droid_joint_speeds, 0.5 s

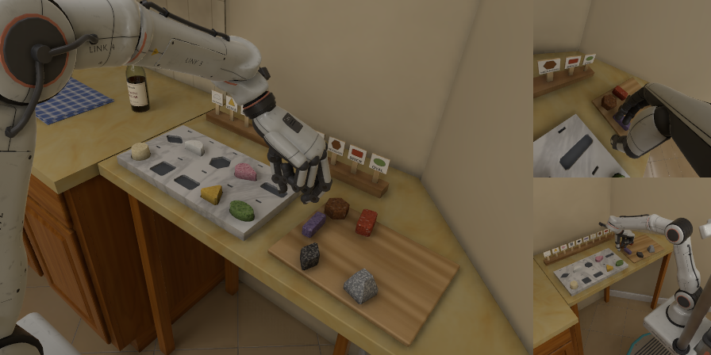R joints -7 19 96 -62 77 78, 655 -57 85, 0 1 -100, 25 -97 0, 34, tips 21 39 177, 34 94 178, 9 94 178, -14 57 94, -30 56 84. Torso joints 484. Base. Camera 56 -392 604, 67 46 -58, 59 -81 4

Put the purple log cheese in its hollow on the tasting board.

[0.18, 0.14, -0.10, -0.02, 0.17, 0.19, 0.75, 0.000, 0.000, 0.000, 0.000, 0.000, 0.000, 0.000, 0.000, 0.000, 0.000, 0.000, 0.000, 0.000, 0.000, 0.000, 0.000, 0.000, 0.000, 0.000]
